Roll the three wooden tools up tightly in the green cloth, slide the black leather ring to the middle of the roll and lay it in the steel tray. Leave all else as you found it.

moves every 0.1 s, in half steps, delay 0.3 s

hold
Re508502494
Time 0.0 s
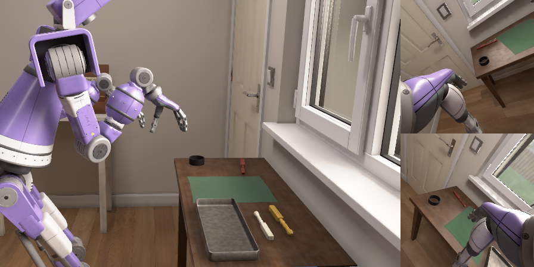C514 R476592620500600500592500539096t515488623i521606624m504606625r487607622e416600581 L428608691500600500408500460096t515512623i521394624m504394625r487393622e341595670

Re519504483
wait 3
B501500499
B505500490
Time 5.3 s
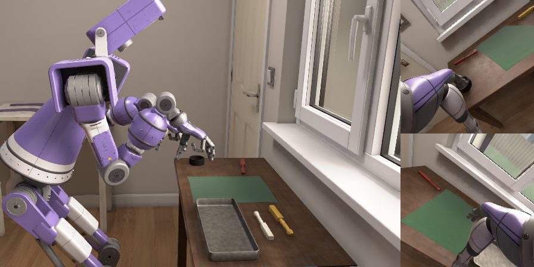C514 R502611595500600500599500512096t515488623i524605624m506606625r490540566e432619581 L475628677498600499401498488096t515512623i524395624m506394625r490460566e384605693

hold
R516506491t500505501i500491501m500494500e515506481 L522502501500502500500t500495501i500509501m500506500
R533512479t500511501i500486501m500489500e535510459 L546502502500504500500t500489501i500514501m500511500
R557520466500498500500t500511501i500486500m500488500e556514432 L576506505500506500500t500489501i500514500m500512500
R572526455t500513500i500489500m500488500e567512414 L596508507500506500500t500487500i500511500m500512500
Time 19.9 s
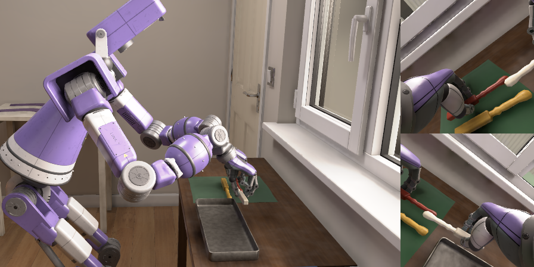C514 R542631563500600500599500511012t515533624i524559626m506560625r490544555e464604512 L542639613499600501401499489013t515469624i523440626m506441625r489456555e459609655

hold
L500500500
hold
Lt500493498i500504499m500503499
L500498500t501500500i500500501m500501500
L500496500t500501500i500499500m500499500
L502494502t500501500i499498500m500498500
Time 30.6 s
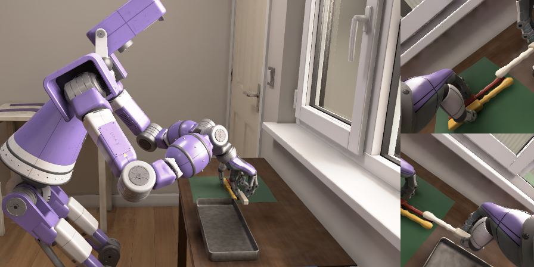C514 R542631563500600500599500511012t515532624i524559626m506560625r490544555e464604512 L537638612500600500401500489037t515483625i524430626m506432626r489457556e457610657

R489502578 L454482572r501502507
R487502592 L447492584t500498500
R487502598 L445494586t500499500r500500503
R487502596e522506569 L445494584
R487502596e520502569 L445494584
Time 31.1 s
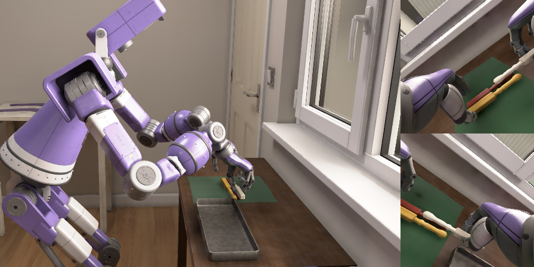C514 R540631580500600500599500511012t515532624i524559626m506560625r490544555e468607524 L528630626501600500401500489046t515484624i524423626m506423626r490460564e451610670

R485502597e516500571 L447494584
R485504595 L447494584
R489512572 L449496580
R494520548 L452496572
R497528524 L462496557
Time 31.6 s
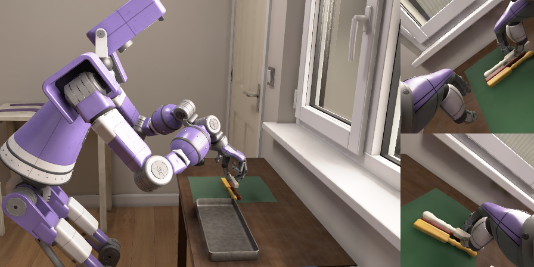C514 R537632605500600500599500511012t515532624i524559626m506560625r490544555e472608543 L514628649500600500401500489046t515484624i524423626m506423626r490460566e434608689

R498528508 L475496539e465476535
R500518500 L489498518
L496500506
hold
hold
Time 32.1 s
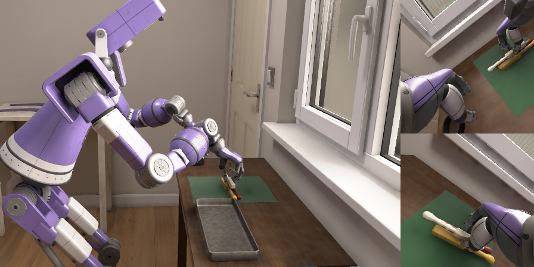C514 R536637612500600500599500511012t515532624i524559626m506560625r490544555e472609548 L506627662500600500401500489046t515484624i524423626m506423626r490460566e423603699

R500498500t502511497i499493498m499496499 Lt500497500i500504499m500504499
R500496500t501504499i500498499m500498499 Lt500495500i500506499m500506499
R500494500t500499500i500501500m500501500 Li500505500
R500490500t500499500i500501500 Lt500499500i500499500m500500501
R500476500t500498500i500502500m500502500 Lt500496499i499501500m500502500r500500499
R496462496t500498500i500502500m500503500 L500500498t500499500i500501500m500501500r500500501
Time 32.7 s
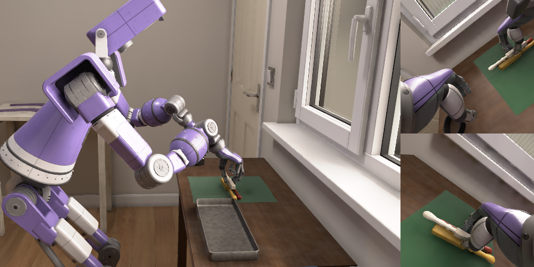C514 R536637611500600500599500511013t515532624i524560626m506560625r490544555e471609547 L506627662500600500401500489038t515481624i524427625m506427625r490460566e422603700

R473462479t500495500i500507500m500506500r500499502 L499504480t500498500i500502500r499500500
R448474456r500498506 L499508458t500493499i500504500m500504499r500500498
R430492438r500497506e466522435 L496514428t500499500i500501500m500501500r500500499
R422508433r500498507e453524426 L495518410t500501500m500499500r500500501
R418520433t501500500r500499505e443524422 L495522400
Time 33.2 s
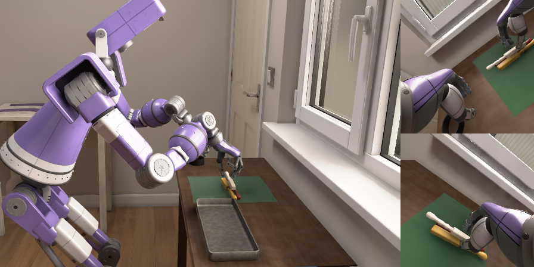C514 R532630609500600500599500511023t514527625i524565626m506566625r490543556e472609546 L506628659500600500401500489034t515478624i524429625m506429625r490460566e423603699

R424524437r500500504e441518428 L497524406i500499500r500500501
R440524450e450512442 L495524426
R459522465r500500501e463506459 L496520448
R479512485 L499512476
hold
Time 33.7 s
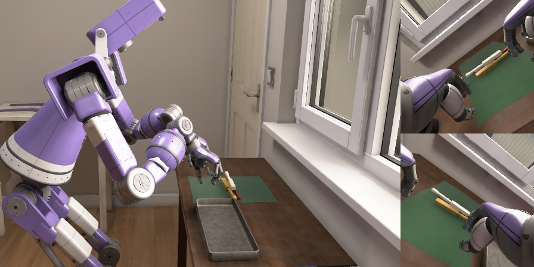C514 R511633591500600501599500511027t515525624i524568626m506568625r490540565e457615525 L504634635500600500401500489033t515477624i524429625m506428625r490460566e431614682

hold
R500502500
R500504500t500498500i500502499m500502500 L500502500
R500514500t500497500i500504499m500504500 L500514500
R500526500 L500528500
R500534500 L500534500
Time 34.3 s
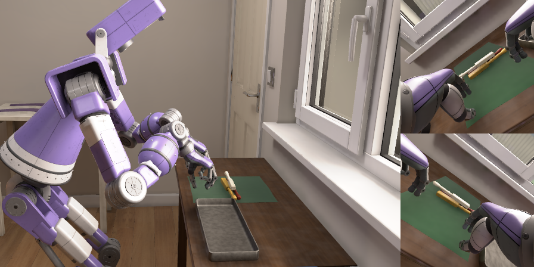C514 R509635589500600500599500511027t515526624i524568626m506568625r490540566e454615523 L504635632500600500401500489033t515478624i524429625m506428625r490460566e431615680

R500534500 L502534500
R502530500 L502528500
R502524500 L500522500
R500514500 L500514500
hold
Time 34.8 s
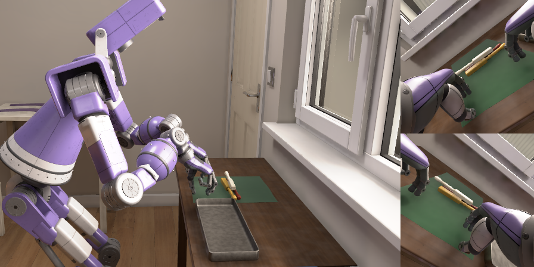C514 R509642589500600500599500511034t515523625i524572625m506571625r490540566e451616522 L504642632500600500401500489034t515478624i524429625m506428625r490460566e428616680

hold
R502508500t500503500i500498500m500497500 L502506502t500498501i500501501m500502501
R504508500t500505500i500496500m500495500 L504506502t500496500i500504500m500504500
R506508500 L506506502m500504500
R508508500t500506500i500496500m500495500 L506508502t500494500i500505500m500505500
R508508500t500506500i500496500m500495500 L506506502i500504500m500505500
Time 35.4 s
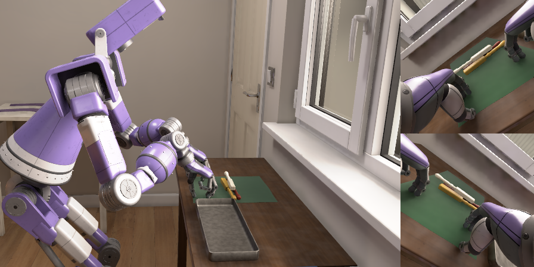C514 R509644589500600500599500511034t515523624i524571625m506571625r490540566e451616522 L504644631500600500401500489033t515478624i524430625m506429625r490460566e427616680

R506508500i500496500m500495500 L506506502i500504500m500505500
R508508500t501507499i500496500m500495500 L508508502t500493500i500505500m500505500
R508508500t501507499i500496500m500495500 L508508504t500493499i500505500m500505500
R508508500i500496500m500495500 L508508504t500492499i500505500m500505500
R508508500t500505500i500496500m500495500 L508508504t500491499i500505500m500505500
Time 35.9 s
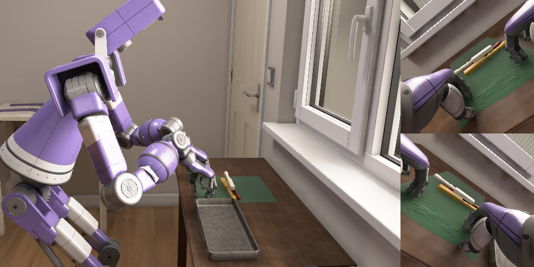C514 R510644590499600500599501511023t514525625i524565625m506563625r490540566e451616522 L505644631500600500401500489025t515476625i524436625m506436625r490460566e428616680

R508508500t500504500i500496500m500495500 L508508502i500505500m500505500
R506508500t500505500i500496500m500495500 L506508502t500493500i500505500m500505500
Rt500506500i499496500m500495500 L504508502t500493500i500505500m500505500
Rt500506500i499496500m500495500 Lt501493500i500505500m500505500
Rt500507499i500496500m500495500 Lt501492499i500505500m500505500
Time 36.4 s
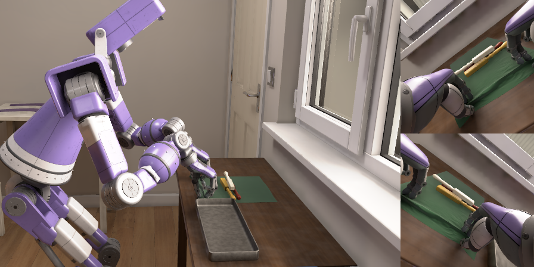C514 R512644590500600501599500511011t515531625i524558625m506555625r490540566e452616523 L507644632500600500401500489010t514470625i524444625m506444625r490460566e430616679

Rt500508499i500496500m500495500 Lt501491499i500506499m500505500
Rt500508499i500495500 Lt500491499
R502506500i500495500 L502506502t500491499
R504496500t500501500i500495499 L504496502
R506482500t500507498i499497499m499497499 L506482502t501488496i498505498m500505497r500500499
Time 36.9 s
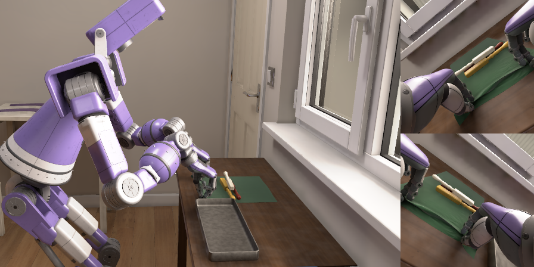C514 R512644590500600501599500511000t515537625i524553625m507548626r490540566e452616523 L507644632500600500401500489000t515465625i524451625m506452626r490460566e430616679

R508470502t501513496i498495498m499494497r500500498 L508472502t501482494i497508497m499509496r500500497
R504468502t502520493i497493497m499492495r500500497 L506470502t502477491i496510496m498511494
R502480500i497491496m499492495 L502480502r500500497
Rt502518493r500500497 Lr500500497
Rr500500497 L500500500m497510494
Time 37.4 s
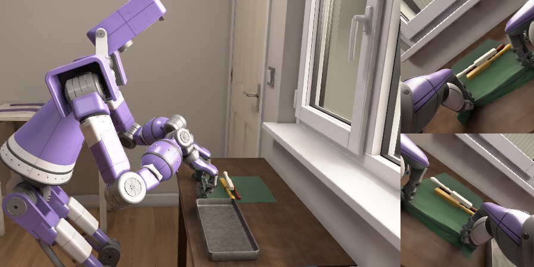C514 R513641590500600500599500511000t515539625i524550626m506546625r490540565e454616524 L509641632500600500401500489000t515463626i524452625m507452626r490460565e431616679

Lr500500497
Rr500500497 Lr500499497
Rt501518493
Rr500501497 Lr500499497
hold
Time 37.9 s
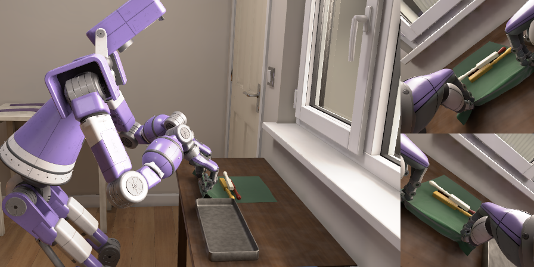C514 R513638590500600500599500511000t516540625i524551626m507545624r490540561e455615524 L509638632500600500401500489000t515463626i524452625m508452626r490460561e433615679

Rr500501498 Lr500499498
Rr500501499
R502494500e510496498 L502494500r500499499
R510478502r499501499e520492503 L508478502
R518460503e528488511 L518460503
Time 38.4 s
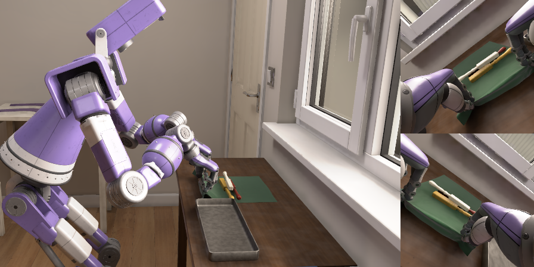C514 R513638590500600500599500511000t516540625i524551626m507545624r490542557e455615524 L509638632500600500401500489000t515463626i524452625m508452626r490458556e433615679

R528452503500500502500 L528452505500500504500
R538452505498500506500 L536454505500500506500
R546458506498500510500 L546458504498500508500e562474490
R552464506498500510500 L554466506498500510500
R558474506498500512500 L560474508498500512500
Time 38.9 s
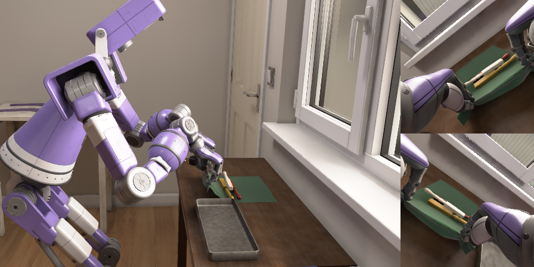C514 R519629590498600500599502511000t516540625i524551626m507545624r489543556e463612527 L514629633498600500401498489000t516463626i524452625m508452626r490457556e441613677

R562484506498500512500 L560482508498500514500
R564492508498500512500 L564492508498500514500
R564502508498500514500 L564502508498500512500
R562514508498500514500 L562514508498500514500
R554524506498500514500 L554524508499500516500
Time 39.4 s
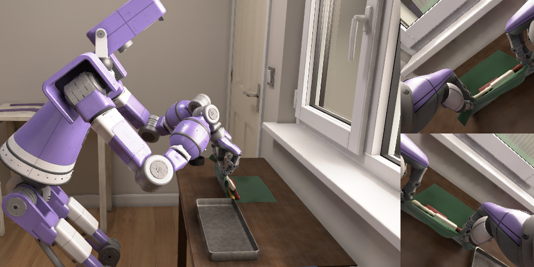C514 R532623592488599499599512511000t516540625i524551626m507545624r489543556e473606534 L527623634488599499401487489000t515463626i524452625m508452626r490457556e454606673

R544530506498500514500e525470523 L546530506496500514500
R534534505498500514500e525468515 L534532505496500514500
R526536503498500514500e520472511 L524536503498500512500
R518536501498500514500e514482514 L516538501498500512500
R512536500498500512500 L512538502498500514500
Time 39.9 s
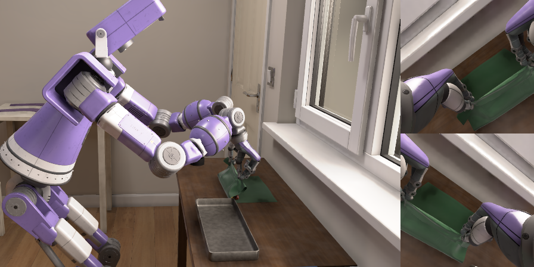C514 R547629594473596497596528511000t516540625i524551626m507545624r489543556e483596543 L542629636472596497405472489000t515463626i524452625m508452626r490457556e467597666

R506530500498500510500 L508528502498500512500
R502516500500500506500 L502516502
hold
hold
hold
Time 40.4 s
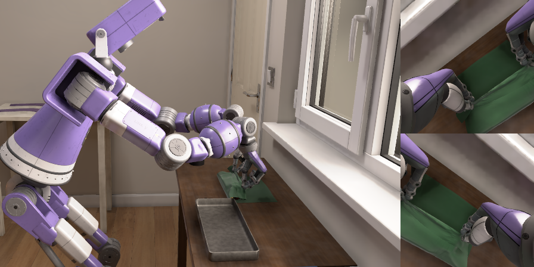C514 R549636594463593496592538510000t516541624i524551626m507545624r489543556e486593547 L544636636462593496408462490000t515463626i524452625m508452626r490457556e471595661

L500500500
hold
R502500500t500510495i499496498m499500498r501500502 L502500500t501485494i498503498m498503496r500500502
R504500500t499495499i500509500m500516502r501499505 L504500500t500501498i500490501m499489500r500501505
R506500502t499483500i500516500m501522502r501496507 L506500500t500513499i502478502m500482500r500504507
R508500502t499480501i500519500m500521501r500497507 L508500502t500517499i500478500m499478500r500503507
R508500502t499485501i500514500m499514500r500499506 L508500502r500501506
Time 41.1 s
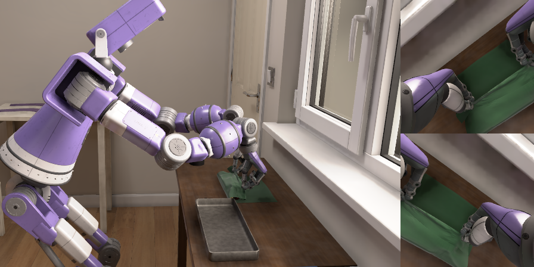C514 R549636594463593496592538510000t516541623i524553626m507548624r490542558e486593547 L545637636463593496408462490000t515462625i524450626m507450625r490458558e471595661

R508500502t500494500 L508500502t500506500
R510500502i500502500 L510500502m500498500
R512498502500500498500 L512498502
R510490502500500492500 L512490500502500492500
R510480502501500482500 L512480500503500482500
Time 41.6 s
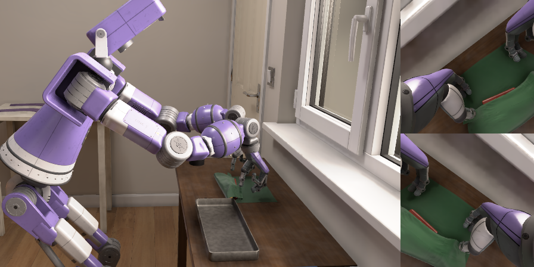C514 R552636594463593496592538510034t515522624i524572626m506571626r490540566e487591549 L547637636463593496408462490034t515478624i524429626m506428625r490460566e472593660

R518478501503500474500 L518478503503500472500
R530482503505500468500 L528480505503500468500
R546496506505500468500 L542496507505500468500
R556510508505500470500 L554510506505500470500
R550516506503500474500 L552518506503500474500
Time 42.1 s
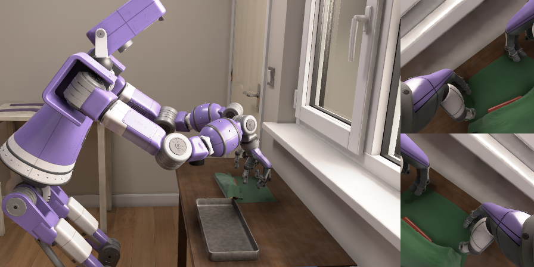C514 R556633594477597497597524511034t515522624i524572626m506571626r490540566e486592547 L551633637477597497403477489034t515478624i524429626m506428625r490460566e471595662

R540514505501500480500 L540514505501500480500
R522508503502500490500 L520508501
L508504500500500496500
R500500500500500498500 L502500500
hold
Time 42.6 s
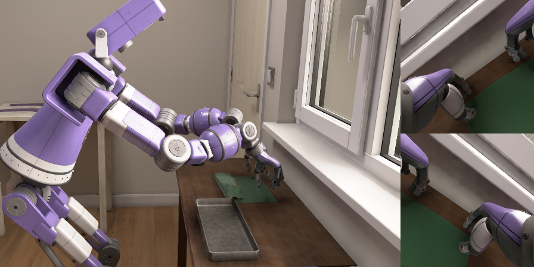C514 R569635596499600500599501511034t515522624i524572626m506571626r490540566e485594547 L564635638499600500401499489034t515478624i524429626m506428625r490460566e470596661

hold
R486494498512500502500t500503500i500497500m500497500 L482496497494500498500t500502500i500498500m500498500
R468486497522500503500t500505500i500494500m500494500 L462488491486502498500t500508500i500493500m500493500
R448478496530500505500t500505500 L441484486478502497500t500513500i500487500m500487500e455534540
R438476498534500505500t500504500i500494500m500494500 L433482480478502497500t500517500i500484500m500484500
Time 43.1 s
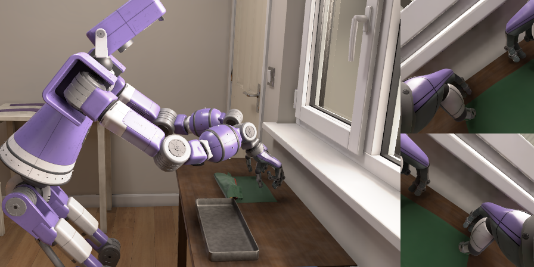C514 R569635596500600500599500511034t515522624i524572626m506571626r490540566e485594547 L564635638500600499401500489034t515478624i524428626m506428625r490460566e470596661

R426482503530500505500t500504500i500494500m500494500 L431490474482502499500t500516500i500485500m500485500
R418490507522500503500t500504500i500494500m500494500e452538454 L435494468488502500500
R414494513516500503500t500504500i500494500m500494500 L437500466492502502500t500505500
R416498515510500502500t500504500i500494500m500494500 L439502464
R434500512506500502500t500504500i500494500m500494500 L451502470496502500500
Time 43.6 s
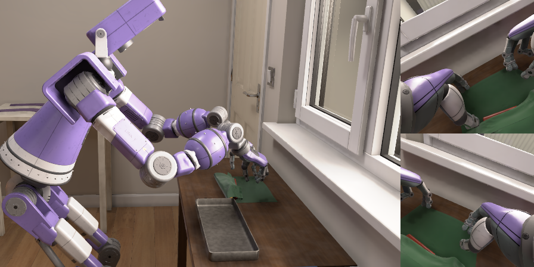C514 R551630598497596528599500511017t515529624i524562626m506561626r490540566e474605533 L547631632502598482400501491075t515498625i524408626m506408625r490460566e456606670

R452500510504500502500t500504500i499493499m500494499 L461502477
R474500505t500504500i499494499m500495499 L480502489
Rt500504500
Rt499505500i500498500 L500500500
Rt499505500
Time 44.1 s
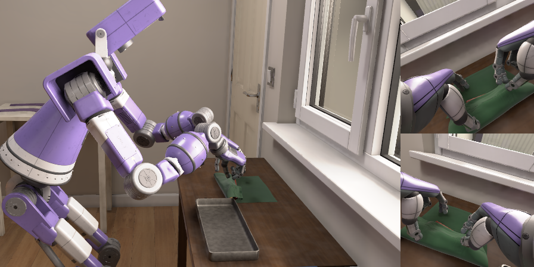C514 R535629601497594534599500511002t516535624i524552625m506552625r490540566e465611529 L535632625502598479400500492077t515500625i524407626m506407625r490460566e449611670

Rt500505500 L500502500t500503500i500496500m500496500
R502508500t500502499i500499500m500499500 L498514500t500505500i500495500m500495500
R504518502t501507498i499496499m500496499r500500499 L496528500m500495500
R504522502t501513495i498493497m499493497r500500497 L498536500
R502518500 L498536500
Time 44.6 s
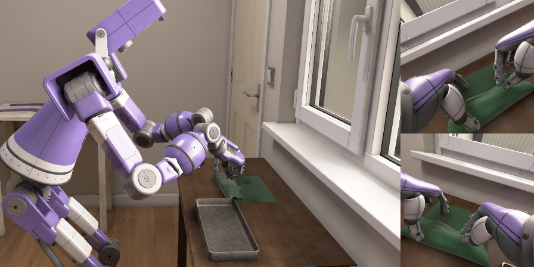C514 R535629601496594534599500511000t515540625i524551625m506551625r490540566e465611529 L535632625502598479400500492081t515501625i524405626m506405625r490460566e449611670

R500516500t500504499i500498499m500499499r500500497 L500534500
R500514500t501503499r500500497 L500530500
R500510500m501499499r500500497 L500518500
Rt501509497i498495499m500495498r500501498
Rt502515494i497492497m499492496r500501498 L500500498
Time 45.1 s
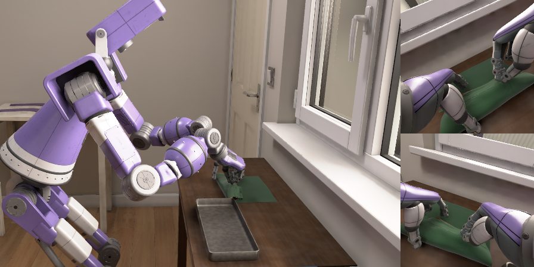C514 R536634601496594534599500511000t515542624i524550625m506550625r490540563e464612529 L534641625502598479400500492088t515505624i524402626m506402625r490460566e446614670

Rt502516493r500501498
Ri498492496r500501497
Rt502515494i498492497
Rr500501498
hold
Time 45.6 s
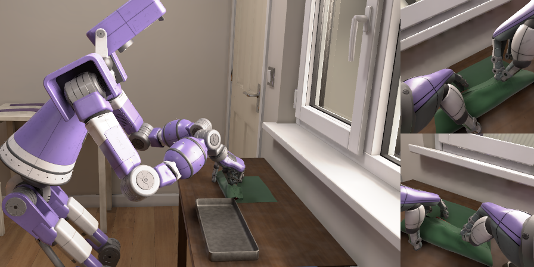C514 R536635601496594534599500511000t515543623i523549625m506549624r490541559e464612529 L534643625502598479400500492088t515505624i524402626m506402625r490460566e445614669

Rr499501499
Lt500497500i500502500m500503500
Lt500495500i500504500m500505500
Lm500505500
Lt500496500i500504500m500505500
Lt500496500i500504500m500505500
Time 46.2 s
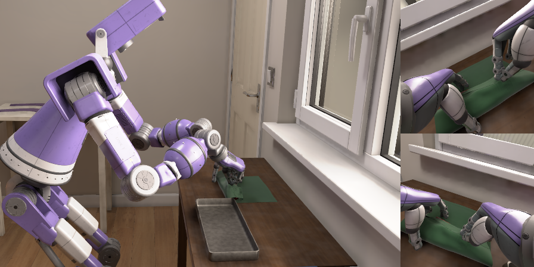C514 R536635601496594534599500511000t515543623i524549625m506549624r489543556e464612529 L534642625502598479400500492085t515503625i524403626m506403625r490460566e445614669

Lt500496500m500505500
Lt500496500i500504500m500505500
Lt500496500i500504500m500505500
Lt500496500i500504500m500505500
Lt500496500i500504500m500505500
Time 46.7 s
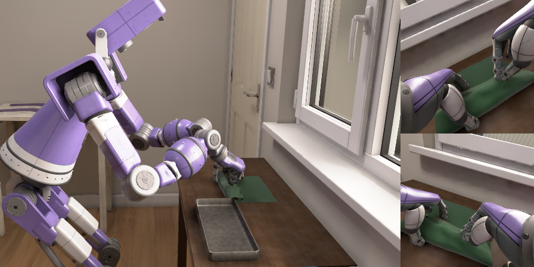C514 R536635601496594534599500511000t515543623i524549625m506549624r489543556e464612529 L534642625502598479400500492071t515497625i524409626m506411625r490460566e445614669

Lt500496500i500504500m500505500
Lt500496500i500504500m500505500
Lt500496500i500504500m500505500
Lt500496500i500505500m500505500
Lt500496500i500505500m500505500
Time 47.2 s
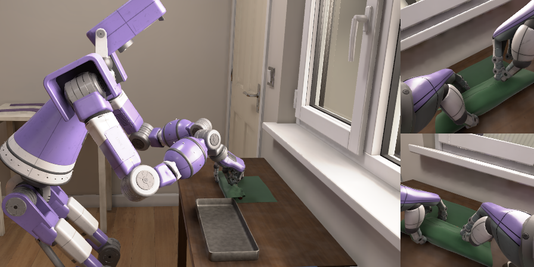C514 R536635601496594534599500511000t515543623i524549625m506549624r489543556e464612529 L534642625502598479400500492059t515491625i524416626m506418625r490460566e445614669

Rt501511496i498495498m500496498r500501498 Lt500496500i500505500m500505500
Rt500502500i499499500m501500500 Lt500496500i500505500m500505500
Rt500501499i500500499m500501500r500500501 Lt500496500i500506500m500505500
Rr501498503 Lt500495500i500506500m500505500
Rr501498505 Li500501500m500505500
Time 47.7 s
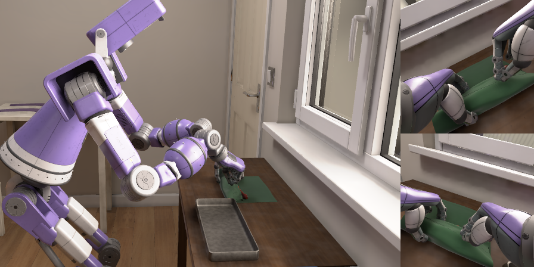C514 R536635601496594534599500511000t515543624i524549625m506549625r489544555e464612529 L534642625502598479400500492047t515486625i524422626m506426625r490460566e445614669

Rt500504499 Lt500495500m500505500
Rm500499500 Lt500494500m500500499
Rr500500501 Lm500500499
Lt500493499
Lt500492500m500501500
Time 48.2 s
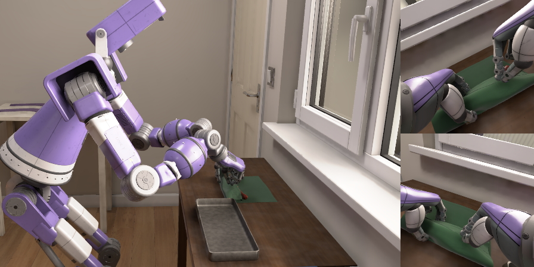C514 R536635601496594534599500511000t514540624i523548625m506550625r490542560e464612529 L534642625502598479400500492041t515484625i524425626m506430626r490460566e445614669

Ri501502500 Lm500501500
hold
Rt501507498i500499500m500496499r500499501 Lt500496499i499503499
Rt502514495i499496498m499493497r499500500 Lt500491498i499506499m500505499r500500499
Rt502517493i498494497m499492496r500501498 Lt501485497i499508499m500508498r500500497
